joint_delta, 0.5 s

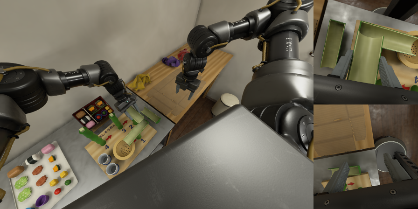R joints 117 57 -122 135 -73 4 53, 379 -358 251, 0 0 -100, -93 -37 0, 70. L joints 93 -7 -114 75 -59 34 -162, 441 -68 172, -41 -18 -90, -37 93 -2, 51. Torso joints 876. Base. Camera 113 -35 711, 50 -28 -82, -49 -87 0

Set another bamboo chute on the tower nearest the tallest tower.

R495494501498503497491500 L507504505508497502504519 B500500500
